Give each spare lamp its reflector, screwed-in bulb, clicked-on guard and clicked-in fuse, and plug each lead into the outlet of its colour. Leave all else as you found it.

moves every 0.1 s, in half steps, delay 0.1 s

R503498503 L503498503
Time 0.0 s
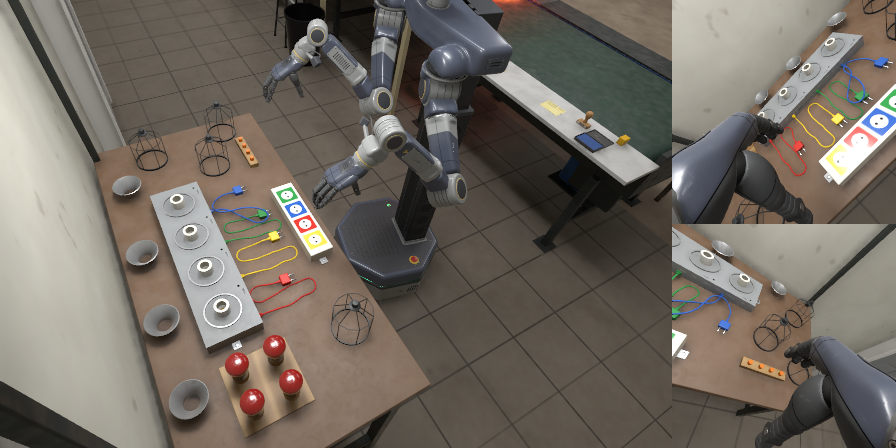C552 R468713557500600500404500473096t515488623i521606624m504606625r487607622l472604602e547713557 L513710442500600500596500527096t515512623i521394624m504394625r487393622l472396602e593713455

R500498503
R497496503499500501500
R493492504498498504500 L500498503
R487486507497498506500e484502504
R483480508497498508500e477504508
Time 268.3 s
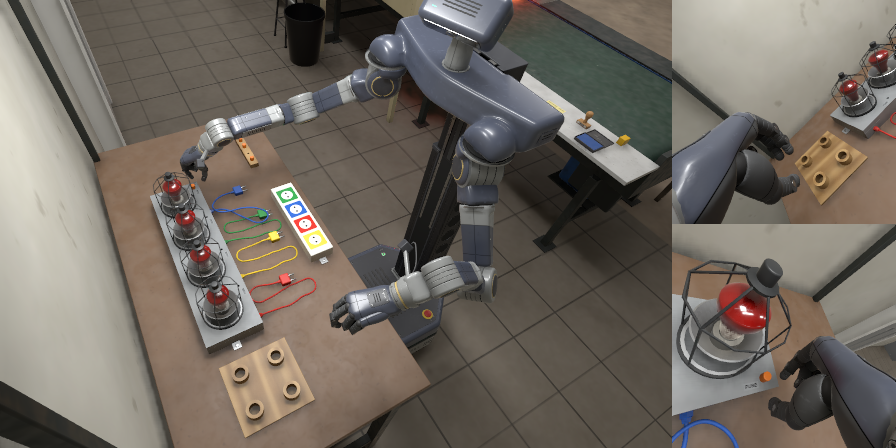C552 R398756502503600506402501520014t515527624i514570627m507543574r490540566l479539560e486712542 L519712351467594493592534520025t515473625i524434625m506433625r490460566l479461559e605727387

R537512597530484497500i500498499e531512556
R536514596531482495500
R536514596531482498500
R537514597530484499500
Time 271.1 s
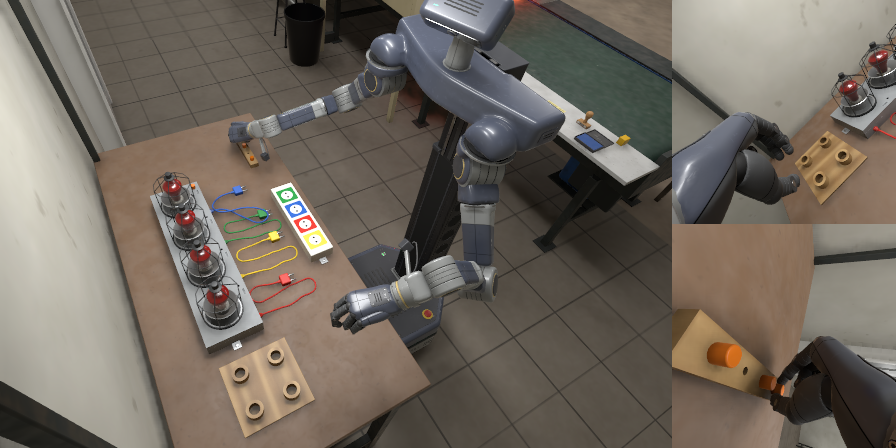C552 R421773569486571569402500481004t515533624i516559625m507543574r490540566l479539560e523723574 L519711351467594493592534520025t515473625i524434625m506433625r490460566l479461559e605727387

Rt501513496i502487496r500500497l501500497
Rm500500497r500500497l501501497
Rm500500497r500500497l501501497
Rm500500497r500500497
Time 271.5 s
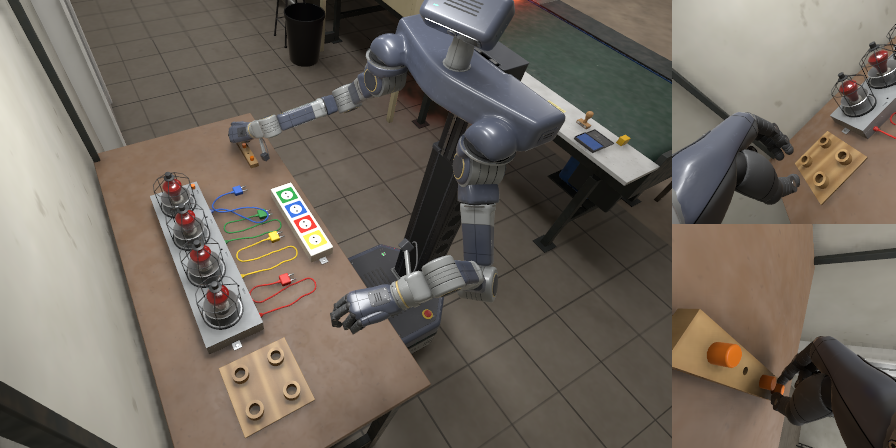C552 R421773569486571569402500481002t515534624i516558625m507544570r490540562l479540556e523723574 L519711351467594493592534520025t515473625i524434625m506433625r490460566l479461559e605727387

Ri502488495m500500497r500500497l500500498
hold
Rm500500497r500501497l500500498
hold
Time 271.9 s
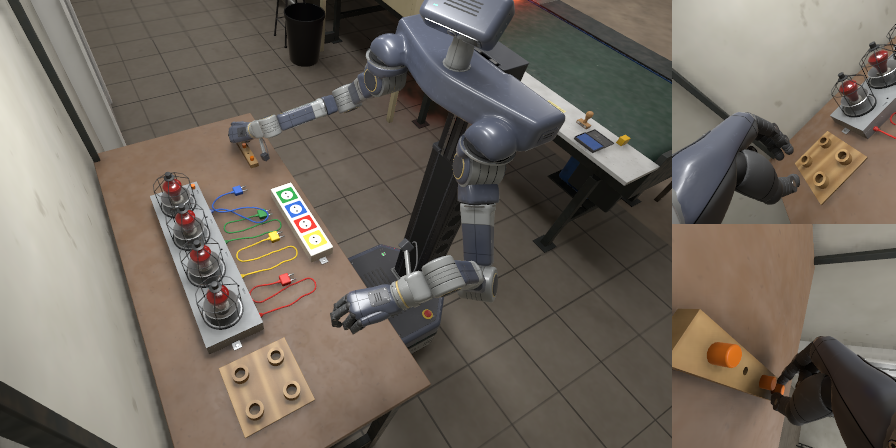C552 R421773569486571569402500481002t515534624i516558625m507544567r490540559l479540553e523723574 L519711351467594493592534520025t515473625i524434625m506433625r490460566l479461559e605727387

Rm500500497l500501498
hold
Rm500501498r500501499l500501499
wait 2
R501494501r499502499l500501500
R503480500
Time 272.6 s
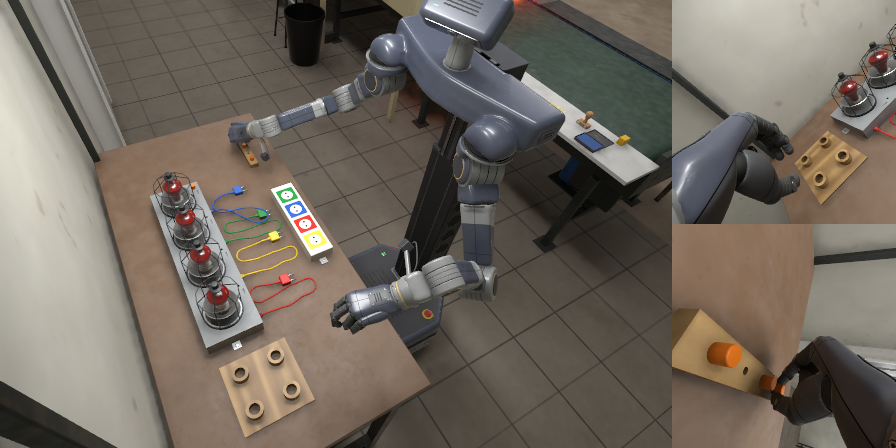C552 R421773569486571569402500481003t515534624i516558625m507545563r490542556l478541551e523723574 L519711351467594493592534520025t515473625i524434625m506433625r490460566l479461559e605727387

R503446492500494500500e497480520
R501418480500486500500e495470530
R501414463500476500500e496466531
R501422449500466500500
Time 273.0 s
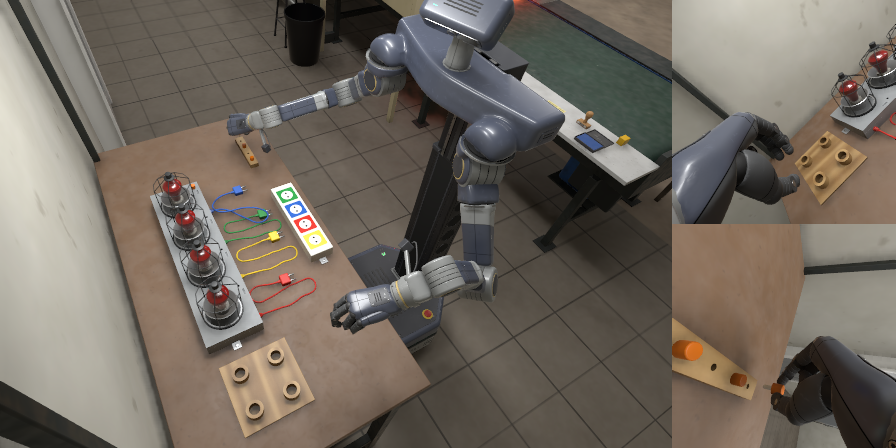C552 R421760566481571568404500473003t515534624i516558625m507545563r490543556l478542551e523719578 L519711351467594493592534520025t515473625i524434625m506433625r490460566l479461559e605727387

R499428443500462500500
R499430443500462500500
R499432443500462500500
R497434442500462500500
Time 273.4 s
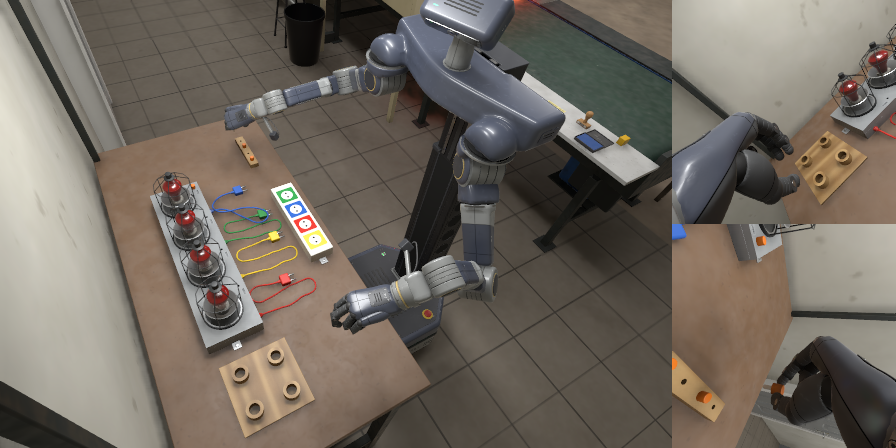C552 R420744553463571560415500447003t515534624i516558625m507545563r490543556l478542551e522711584 L519711351467594493592534520025t515473625i524434625m506433625r490460566l479461559e605727387

R497440439500462500500e475444523
R498448436500462500500
R496456435499464499500
R495464431497464500500
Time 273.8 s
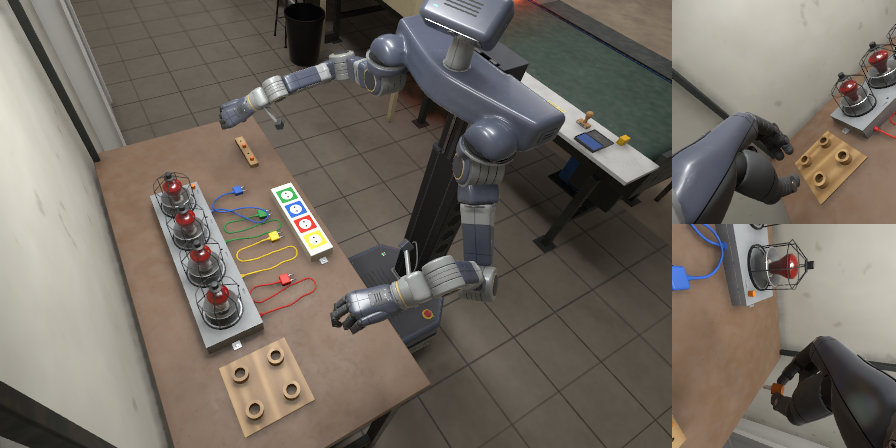C552 R418732539447570547434501425003t515534624i516558625m507545563r490543556l478542551e518700589 L519711351467594493592534520025t515473625i524434625m506433625r490460566l479461559e605727387

R495474425499462501500
R495482422500462500500
R494490421500462500500
R494498418500462500500
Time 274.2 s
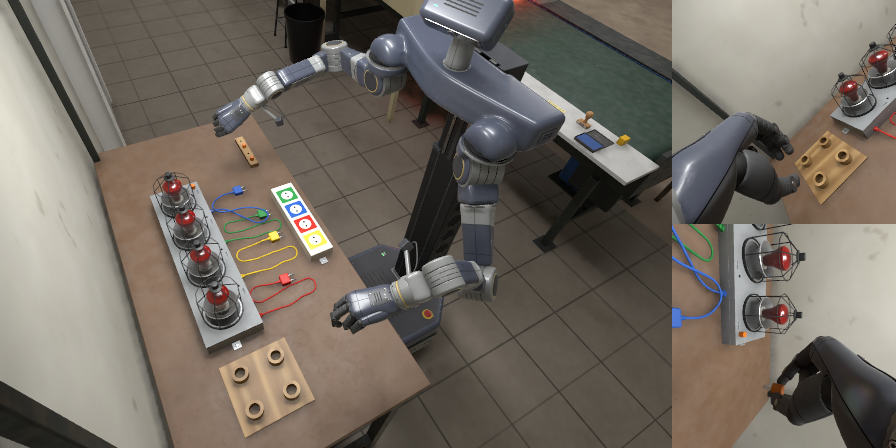C552 R416727521436571530458501409003t515534624i516558625m507545563r490543556l478542551e511691589 L519711351467594493592534520025t515473625i524434625m506433625r490460566l479461559e605727387

R495506419500462500500e455468479
R494514421499462501500e454466475
R494520423497462500500e454476469
R495528425499462499500e456490465
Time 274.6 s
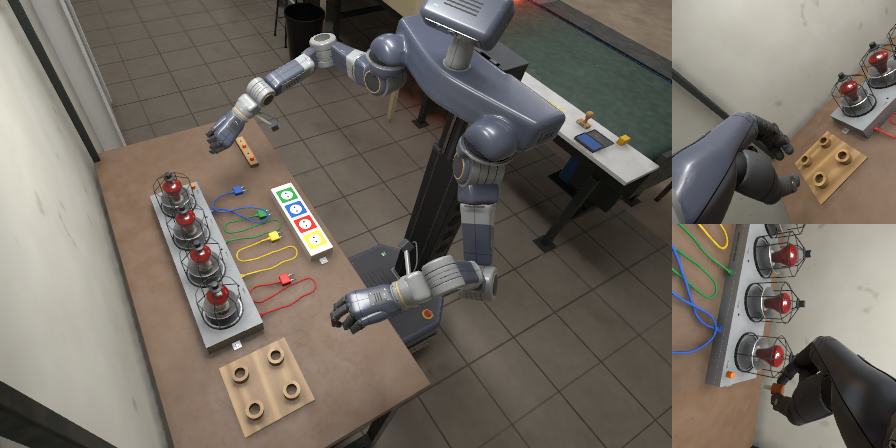C552 R414729502430571510486500401003t515534624i516558625m507545563r490543556l478542551e501684585 L519711351467594493592534520025t515473625i524434625m506433625r490460566l479461559e605727387

R495534428500462500500
R495542431499462501500t502513496
R495550433499462501500
R495554436500462500500
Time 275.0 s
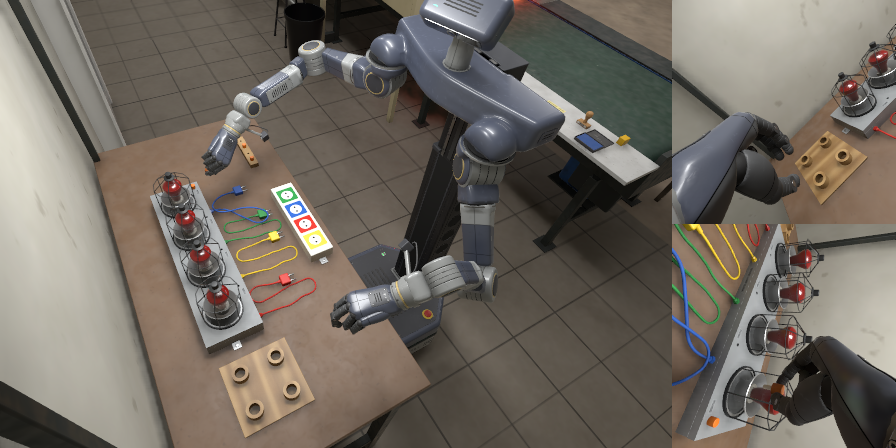C552 R412738486430571490514500401002t515534624i516558625m507545563r490543556l478542551e492687576 L519711351467594493592534520025t515473625i524434625m506433625r490460566l479461559e605727387

R495556436500460500500
R495560439500462500500
R496568449500468503500
R497570462500476503500e488536435
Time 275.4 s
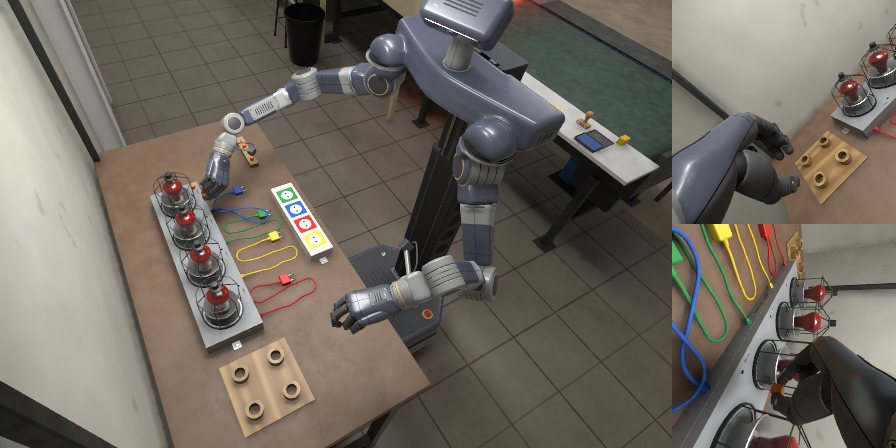C552 R411749473436571473539500408002t515534624i516558625m507545563r490543556l478542551e488702561 L519711351467594493592534520025t515473625i524434625m506433625r490460566l479461559e605727387

R501554480e493520457
R502528496500496500500
R503510503
hold
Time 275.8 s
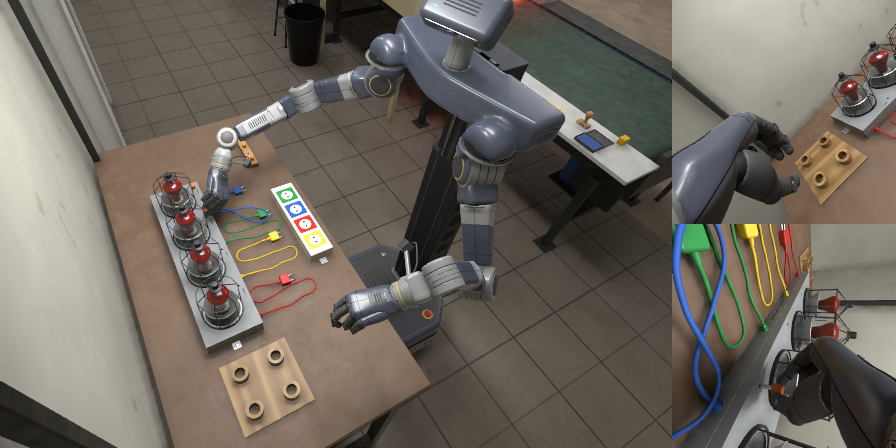C552 R411761467439571465549499413002t515534624i516558625m507545563r490543556l478542551e487708552 L519712351467594493592534520025t515473625i524434625m506433625r490460566l479461559e605727387

hold
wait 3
R499496501
hold
hold
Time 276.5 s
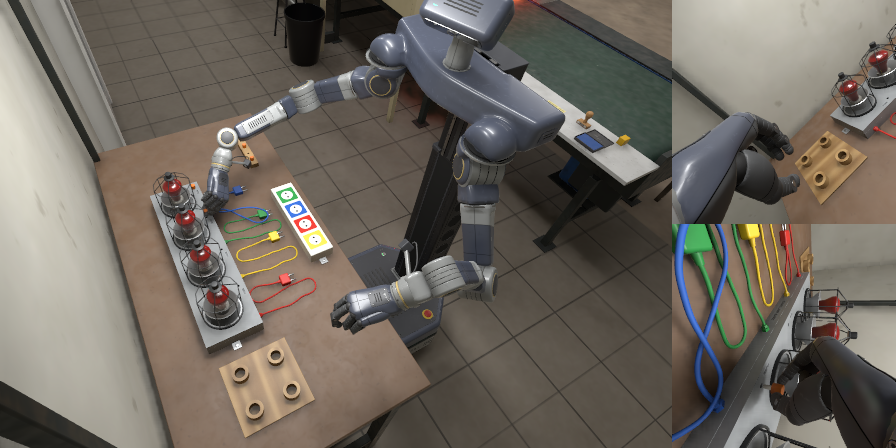C552 R410762467439571465549500413002t515534624i516558625m507545563r490543556l478542551e487708551 L519711351467594493592534520025t515473625i524434625m506433625r490460566l479461559e605727387

hold
R503500500
hold
R503502500
R503504500
R503506500
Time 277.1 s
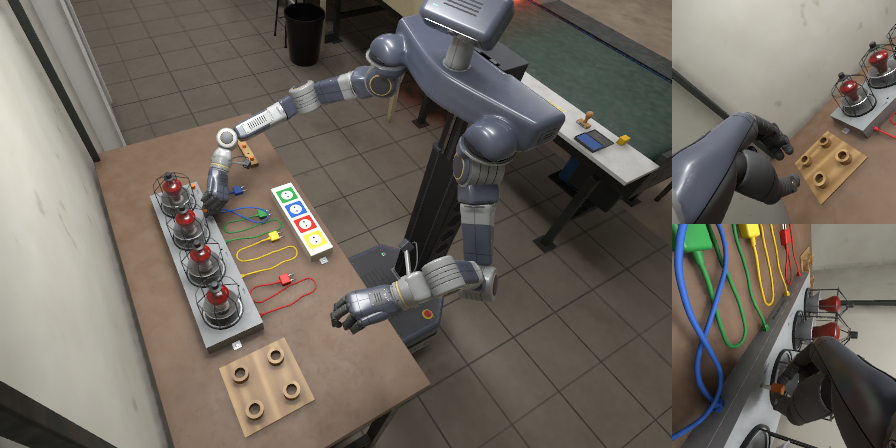C552 R410762467439571465549500413002t515534624i516558625m507545563r490543556l478542551e487708551 L519711351467594493592534520025t515473625i524434625m506433625r490460566l479461559e605727387

R501508501
R501506501
R501504501
R503504503
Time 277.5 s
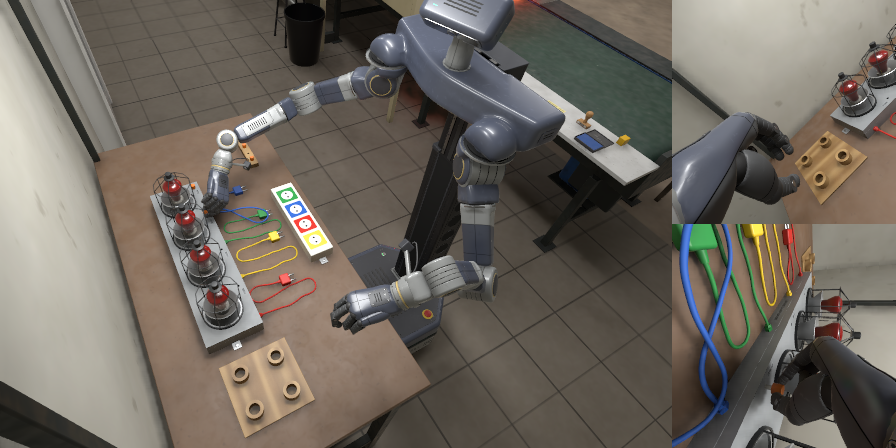C552 R410764467439571465549500413002t515534624i516558625m507545563r490543556l478542551e487709550 L519711351467594493592534520025t515473625i524434625m506433625r490460566l479461559e605727387

hold
hold
hold
Rt501507498i501494498
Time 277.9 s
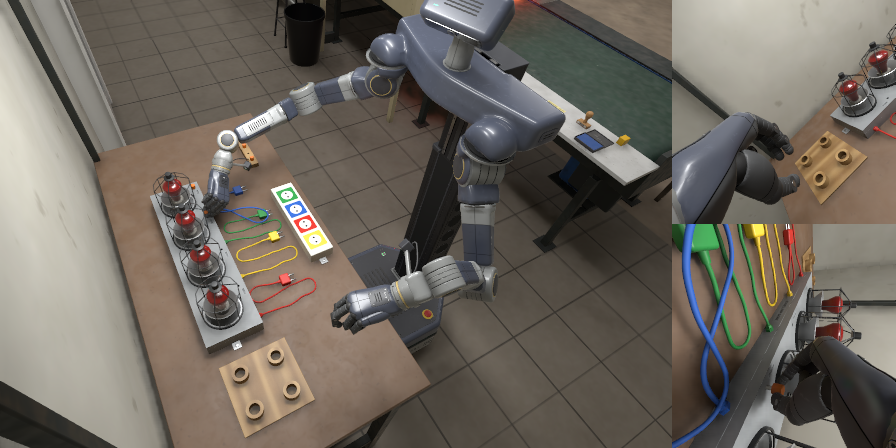C552 R411764467439571465549500413002t515534624i516558625m507545563r490543556l478542551e487709550 L519711351467594493592534520025t515473625i524434625m506433625r490460566l479461559e605727387

R501500501t501500500i500499500
Rt500498500i500501500
Rt500497500i500502500
hold
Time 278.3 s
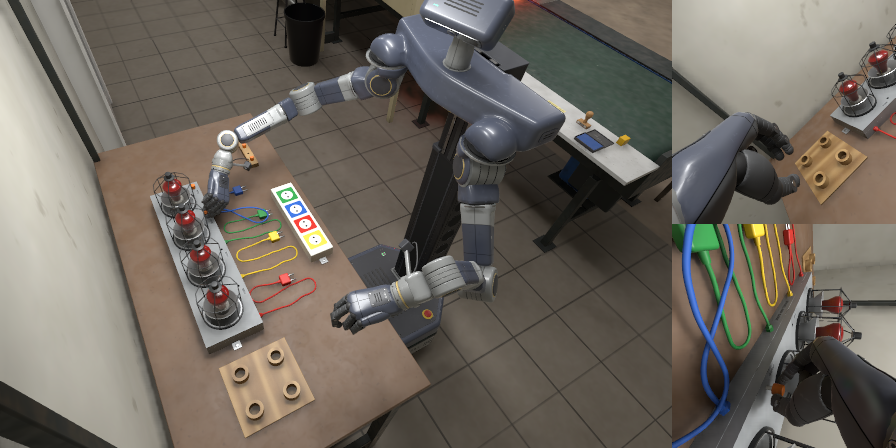C552 R411764467439571465549500413005t514532624i516559625m507545563r490543556l478542551e487709550 L519712351467594493592534520025t515473625i524434625m506433625r490460566l479461559e605727387

hold
R501494501i500501500m500500501r500499501l500500501
R501488501i500502500m500499505r500498504l501498503
R500482503i499503500m500499504r500499503l501498506
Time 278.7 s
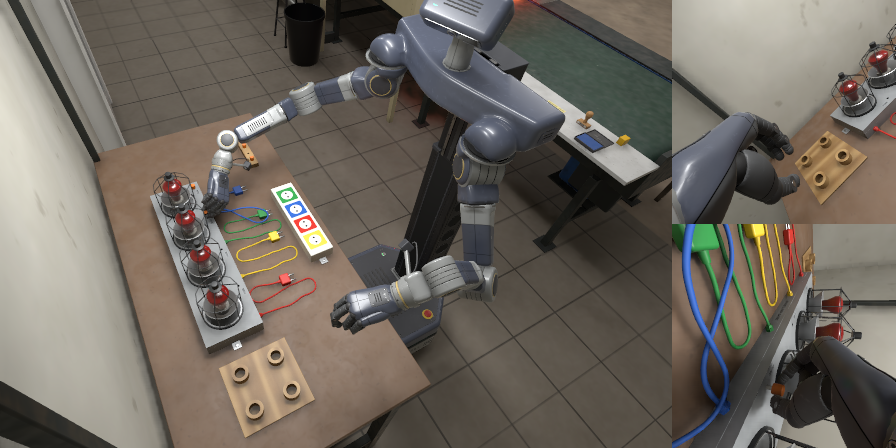C552 R410764467439571465549500413007t514531624i516561625m507545564r490543556l478542551e487709550 L519711351467594493592534520025t515473625i524434625m506433625r490460566l479461559e605727387

R500476506t500499500m499499507r500499506l500499503
R497478511l501498503
R491492520m500501504r500500503l501499503
R490506521m500500502r500500502
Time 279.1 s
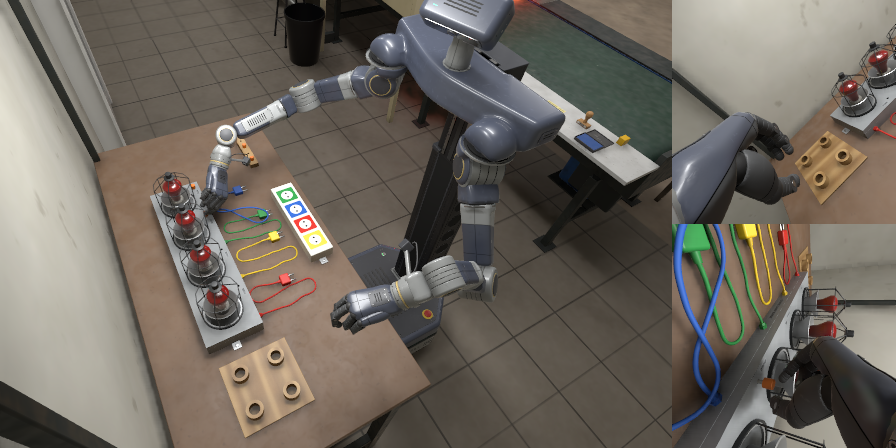C552 R410760469439571465549500413009t514530624i515564625m506543571r490541563l478539557e487708552 L519711351467594493592534520025t515473625i524434625m506433625r490460566l479461559e605727387

R495518513m500500502r500500502
R503526503m500500502l500500502
R506532500r500500501l500500501e499508487
R504534502501500499500m500500501r500499501
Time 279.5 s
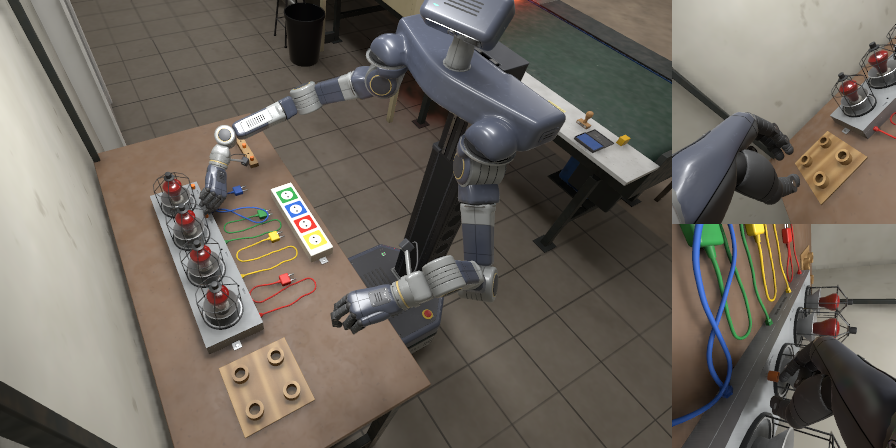C552 R408763470438570465549499413009t514530624i515565625m506543573r490541565l479539559e487709551 L519711351467594493592534520025t515473625i524434625m506433625r490460566l479461559e605727387

R501534501t501499501
R501536501i500499501
hold
hold
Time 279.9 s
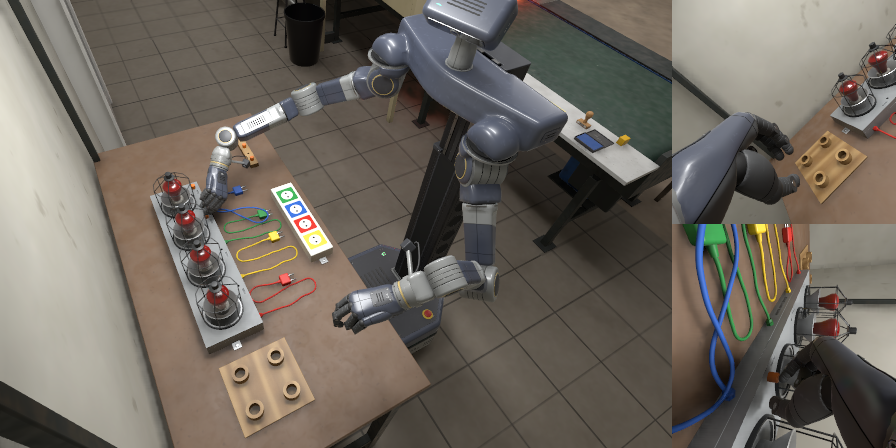C552 R408763470438569463548497413010t515529625i515564625m507543574r490540566l478539559e487710550 L520711351466594493592534520025t515473625i524434625m506433625r490460566l479461559e605727387

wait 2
R501528504t500498500i500503501
R503518503
R503504500i500504500
R504486502
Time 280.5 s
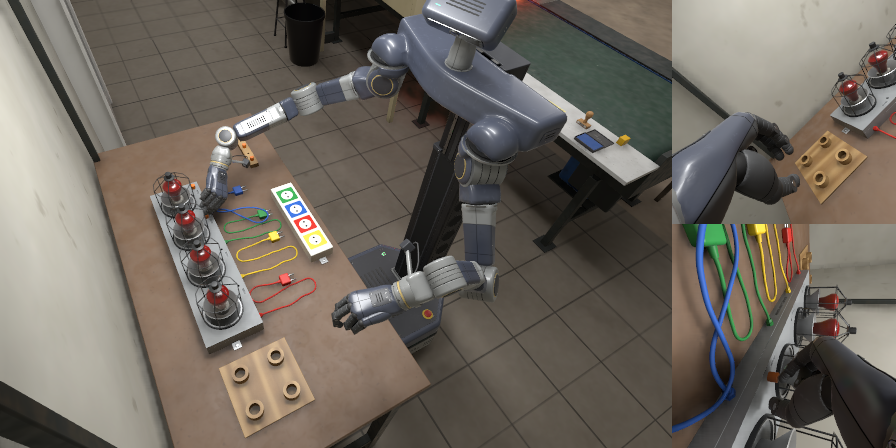C552 R408763470438570464548497413011t515528625i515564626m507543574r490540566l478539559e487710550 L519712351466594493592534520025t515473625i524434625m506433625r490460566l479461559e605727387

R507450516504506499500e496470537
R506416536503514500500i500501500e503456561
R496410554501524499500i500499500e505452561
R480418563502532496500e503448552
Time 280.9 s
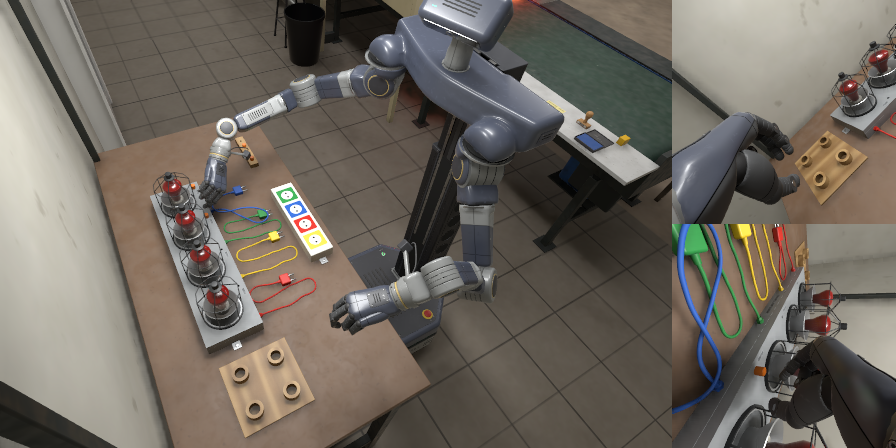C552 R409754474437572469544499410013t515527625i515568626m507543574r490540566l478539559e488704559 L519712351467594493592534520025t515473625i524434625m506433625r490460566l479461559e605727387

R470426567502536496500e502444545
R468430568502536496500e503440541
R477438574502536496500e510440543
R486450582500536494500e517444544
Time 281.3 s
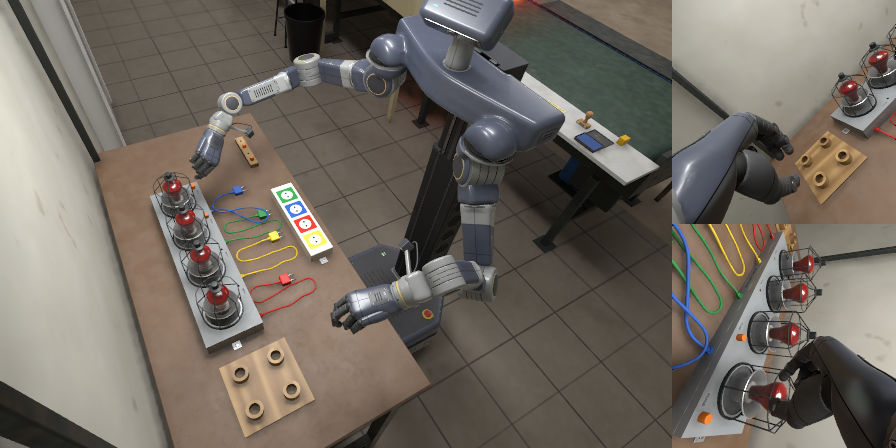C552 R404739487434573484523500403013t515527625i515567626m507543574r490540566l478539559e489692570 L519711351467594493592534520025t515473625i524434625m506433625r490460566l479461559e605727387

R495460588499538496500
R502472592500538497500
R511488597499536496500e540460545
R518502598499536496500
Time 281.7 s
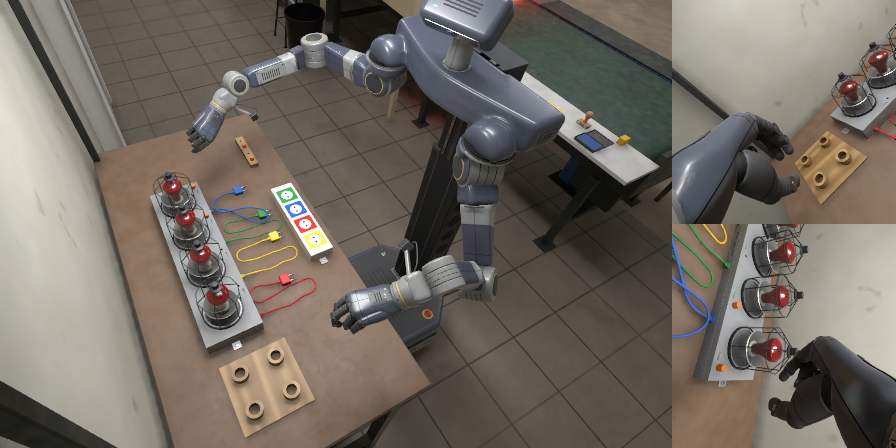C552 R401729506435576503494500400013t515527625i515567626m507543574r490540566l478539559e495681580 L519711351467594493592534520025t515473625i524434625m506433625r490460566l479461559e605727387

R524514595499538496500
R529524589499538496500
R535538580499536496500
R539550573499536496500
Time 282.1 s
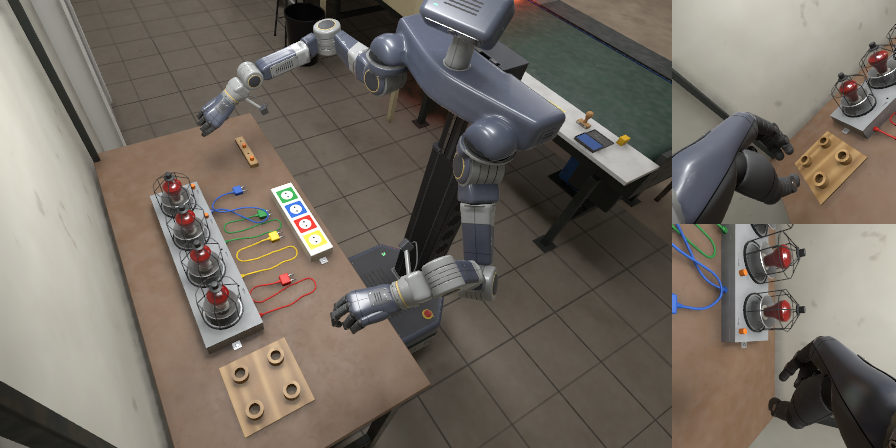C552 R405730528440578520467499406013t515527625i515567626m507543574r490540566l478539559e505674589 L519711351467594493592534520025t515473625i524434625m506433625r490460566l479461559e605727388

R542562568499538496500
R545570562499538496500
R546572561497536497500
R545572559497536497500
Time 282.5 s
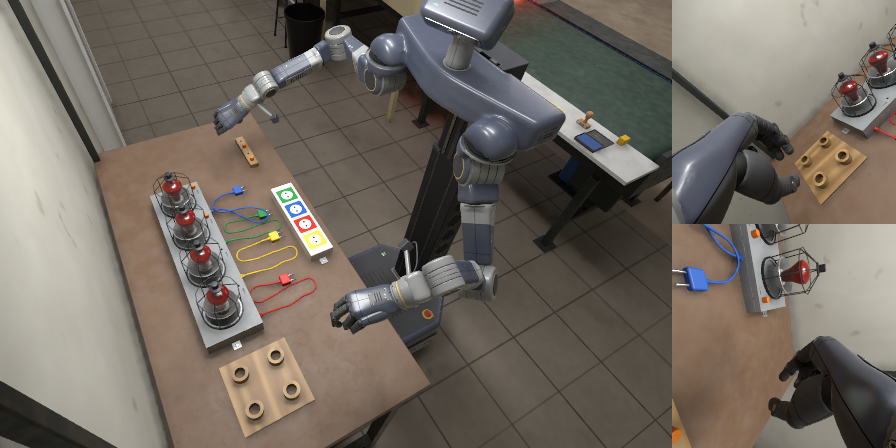C552 R415745547452580536439500421013t515527625i515567626m507543574r490540566l478539559e516684594 L519711351467594493592534520025t515473625i524434625m506433625r490460566l479461559e605727387

R544574558497536497500
R541574552499532499500e550576483
R526576533501520499500
R512572513501508499500
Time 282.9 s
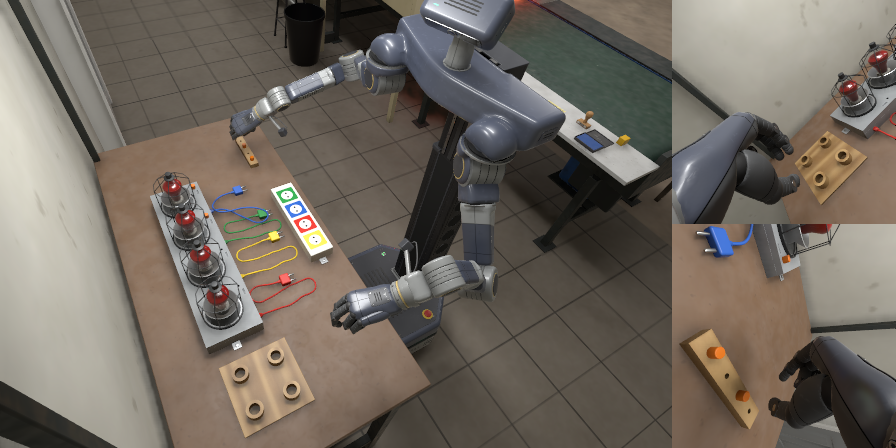C552 R425761559465582545421499439013t515527625i515567626m507543574r490540566l478539559e529703592 L519711351467594493592534520025t515473625i524434625m506433625r490460566l479461559e605727387

R506548503
R501520501
R501506501
hold
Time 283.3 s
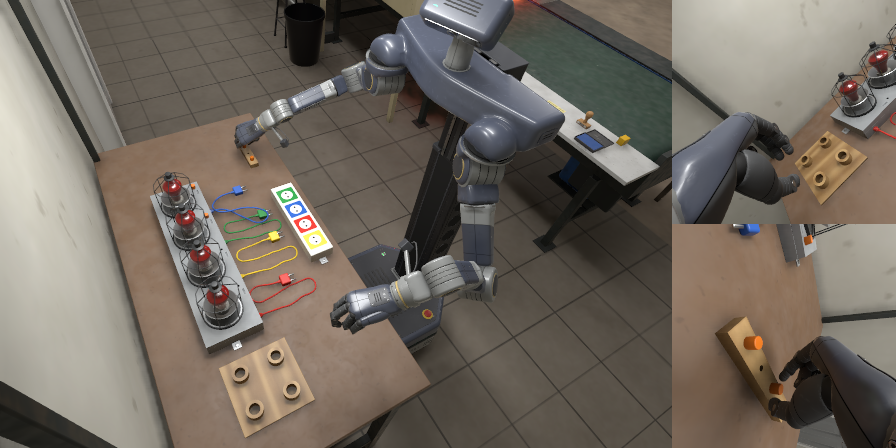C552 R426772561467582547418500442013t515527625i515567626m507543574r490540566l478539559e531710588 L519711351467594493592534520025t515473625i524434625m506433625r490460566l479461559e605727387

hold
hold
Rt500506500i500494500
hold
Rt500506500i500494500
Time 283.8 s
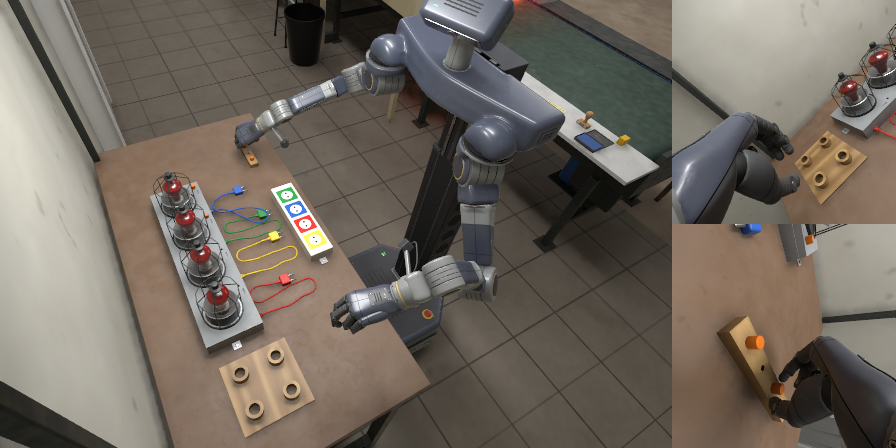C552 R426773561467582547418500442009t515530625i515564626m507543574r490540566l478539559e531710588 L519711351467594493592534520025t515473625i524434625m506433625r490460566l479461559e605727387

Rt500505500i501494500
Rt500505500i501494500
Rt500504499i501495499
Rt501509496i501491496m500500498r500500498l501501498
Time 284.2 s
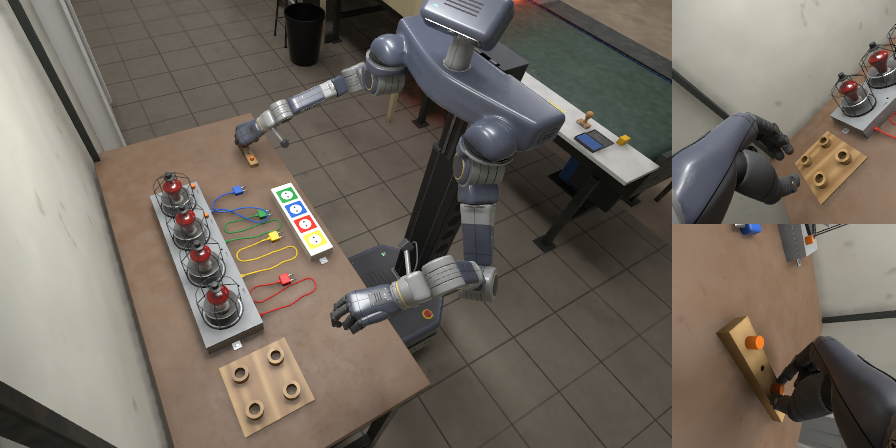C552 R426773561467582547418500442003t515533625i516560627m506543574r490540566l478539559e531710588 L519711351467594493592534520025t515473625i524434625m506433625r490460566l479461559e605727387

Rt501514494i502486494m500500497r500500497
Rt502515495m500500497r500500497l501500497
Ri502486495m500500497r500500497l501500498
Rm500500497r500500497l500500498
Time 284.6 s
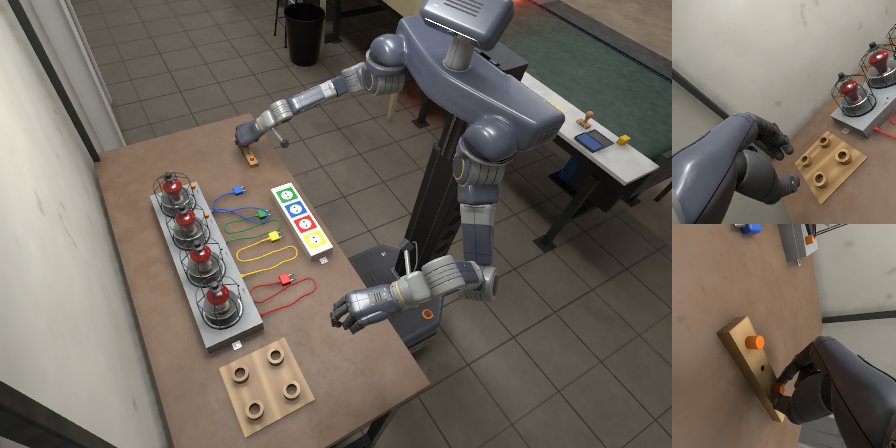C552 R426773561467582547418500442001t515534624i516559625m507544571r490540563l479539557e531710588 L519711351467594493592534520025t515473625i524434625m506433625r490460566l479461559e605727387

Rm500500497r500500497l500500498
Rm500500497r500500497l500500498
hold
Rm500500497r500501497l500501498
hold
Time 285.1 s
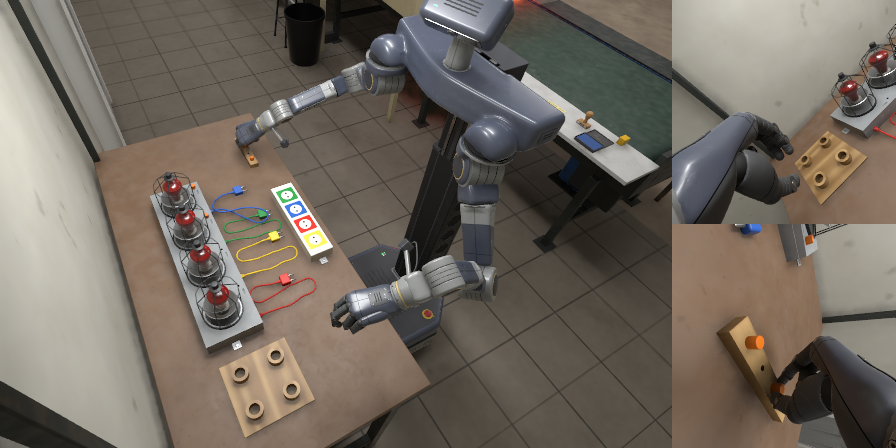C552 R426773561467582547418500442002t515534624i516559625m507544566r490540558l479540553e531710588 L519711351467594493592534520025t515473625i524434625m506433625r490460566l479461559e605727387

Rm500500497l500501498
hold
Rm500501498r500502499l500501499
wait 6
R503494500
R503484497
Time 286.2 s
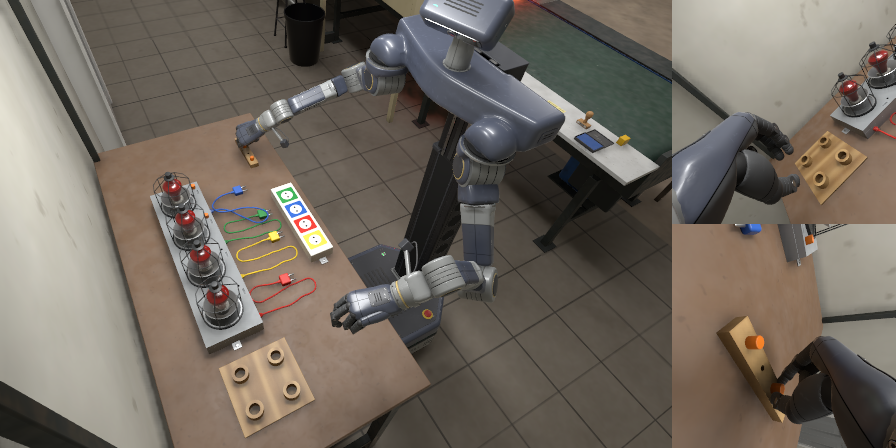C552 R426773561467582547418500442002t515534624i516559625m507545563r490543556l478542551e531710588 L519711351467594493592534520025t515473625i524434625m506433625r490460566l479461559e605727387

R503452489500496500500
R504422475500490500500
R503420448500478500500
R504434425500468500500
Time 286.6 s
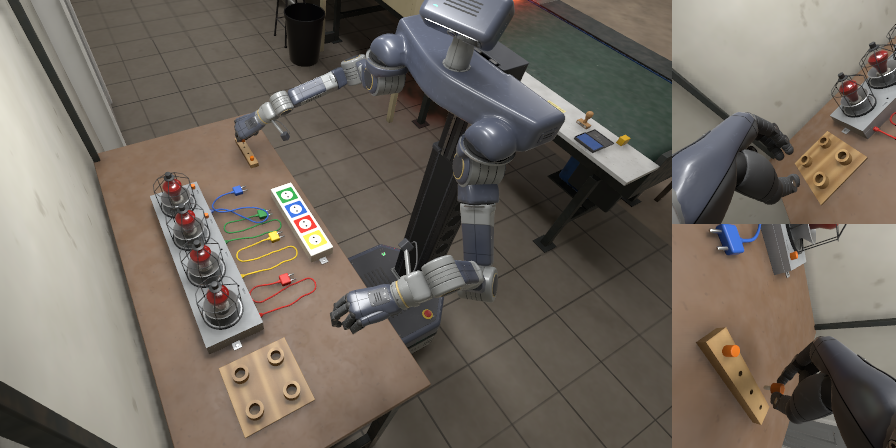C552 R427761557464582545422500437002t515534624i516559625m507545563r490543556l478542551e530705591 L519711351467594493592534520025t515473625i524434625m506433625r490460566l479461559e605727387

R504442417500464500500
R505442415499462499500e454428510
R505446415499462499500e449424504
R504450414500464500500e448430497
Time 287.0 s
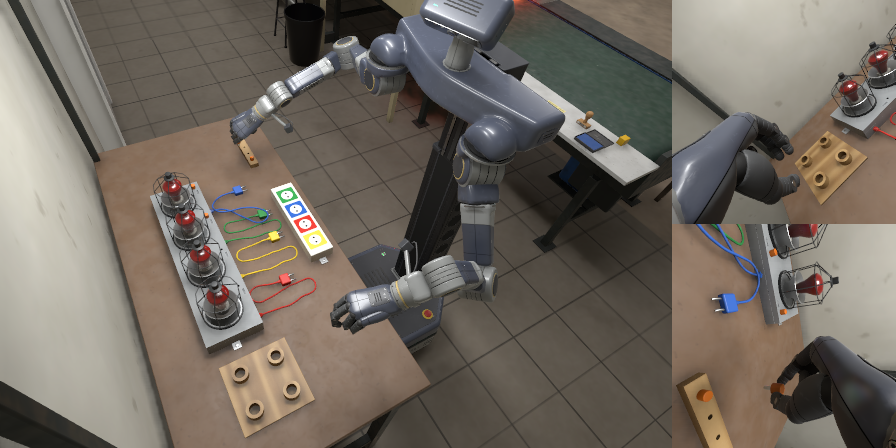C552 R427749540455582535439500420002t515534624i516559625m507545563r490543556l478542551e522691595 L519711351467594493592534520025t515473625i524434625m506433625r490460566l479461559e605727387

R504458411499464501500
R504466408499464501500
R504474408500464500500
R504482405500462500500
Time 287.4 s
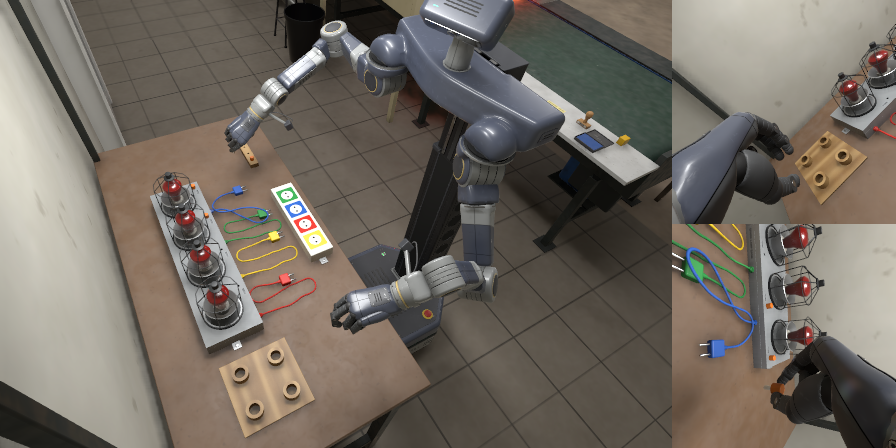C552 R427739517446582519467500406002t515534624i516559625m507545563r490543556l478542551e510678592 L519711351467594493592534520025t515473625i524434625m506433625r490460566l479461559e605727387

R504490402499462499500
R503496401499464499500
R503498401499464501500e442502447
R504502400499464501500e448516448
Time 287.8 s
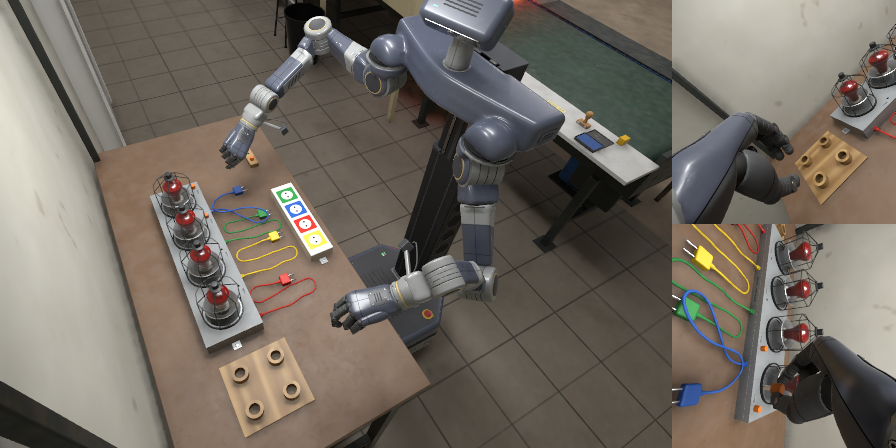C552 R427738495443582503495501400002t515534624i516559625m507545563r490543556l478542551e497671583 L519711351467594493592534520025t515473625i524434625m506433625r490460566l479461559e605727387

R504508402500464500500
R503512404500462500500
R503518404499462501500
R504524405499462501500e464560424
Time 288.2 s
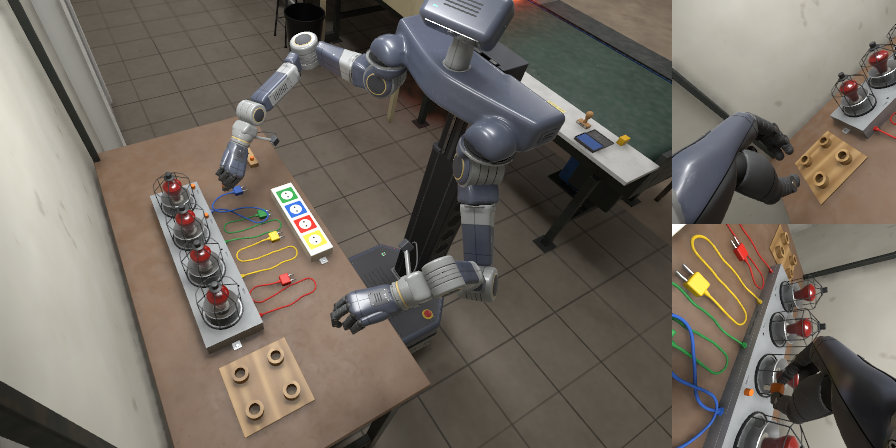C552 R427740472444582487523500403002t515534624i516559625m507545563r490543556l478542551e486678571 L519711351467594493592534520025t515473625i524434625m506433625r490460566l479461559e605727387

R503530407500464500500e467552416
R501534408500464500500e471550409
R501538408499462501500e477548400
R501540411499464501500
